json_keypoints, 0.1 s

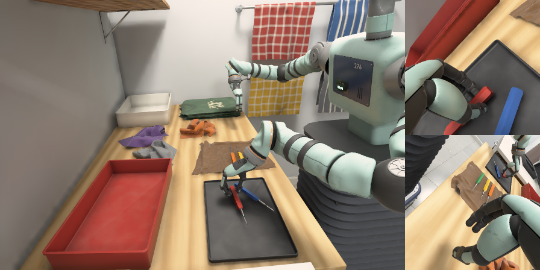R 395 -361 885, 0 0 -100, 8 100 0, 34, tips 13 16 104, 18 62 105, 3 62 105. L 512 162 808, 0 0 -100, -100 -4 0, 11, tips 13 -29 104, 17 -52 105, 4 -52 105. Base. Camera 619 715 1258, -4 -90 -43, -100 6 -5
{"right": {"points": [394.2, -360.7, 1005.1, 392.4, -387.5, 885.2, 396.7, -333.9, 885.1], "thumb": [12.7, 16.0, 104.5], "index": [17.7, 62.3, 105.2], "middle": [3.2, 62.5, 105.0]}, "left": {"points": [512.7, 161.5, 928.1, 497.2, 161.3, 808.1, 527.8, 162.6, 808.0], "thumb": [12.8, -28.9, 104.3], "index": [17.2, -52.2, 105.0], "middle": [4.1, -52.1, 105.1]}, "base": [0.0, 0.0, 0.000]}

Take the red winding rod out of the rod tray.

{"right": {"points": [394.1, -360.8, 1005.1, 392.3, -387.8, 885.1, 396.7, -334.0, 885.1], "thumb": [12.8, 15.8, 104.5], "index": [17.6, 61.6, 105.2], "middle": [3.3, 62.5, 105.0]}, "left": {"points": [510.6, 148.3, 949.1, 500.5, 147.9, 829.1, 520.5, 148.8, 829.1], "thumb": [14.7, -46.8, 97.5], "index": [16.8, -40.6, 101.1], "middle": [4.2, -45.4, 102.3]}, "base": [0.1, 0.0, 0.000]}
